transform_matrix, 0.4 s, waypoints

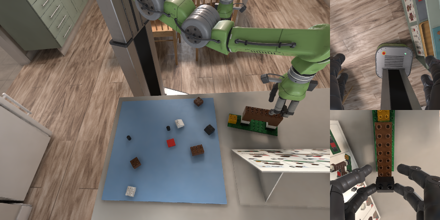R 670 -288 1009, 0 0 -100, -13 99 0, 40, tips 19 -28 146, 18 28 146, -18 21 146, -18 -21 146. L 370 118 987, 0 0 -100, 0 -100 0, 126, tips 18 74 147, 18 -74 147, -18 -74 147, -18 74 147. Base. Camera 526 -744 1565, -33 46 -83, 90 42 -13
right matrix: -0.991 -0.135 -0.005 0.670 -0.135 0.991 -0.001 -0.288 0.005 0.000 -1.000 1.009; gripper: 0.040; thumb: 0.019 -0.028 0.146; index: 0.018 0.028 0.146; middle: -0.018 0.021 0.146; ring: -0.018 -0.021 0.146
left matrix: 1.000 0.000 -0.002 0.370 0.000 -1.000 0.000 0.118 -0.002 0.000 -1.000 0.987; gripper: 0.126; thumb: 0.018 0.074 0.147; index: 0.018 -0.074 0.147; middle: -0.018 -0.074 0.147; ring: -0.018 0.074 0.147
base: 0.000 0.000 0.000

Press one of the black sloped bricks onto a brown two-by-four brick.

right matrix: -0.991 -0.136 0.002 0.670 -0.136 0.991 0.001 -0.289 -0.002 0.001 -1.000 1.008; middle: -0.018 0.004 0.140; ring: -0.018 -0.004 0.140
left matrix: 1.000 0.000 -0.001 0.370 0.000 -1.000 0.000 0.117 -0.001 0.000 -1.000 0.987
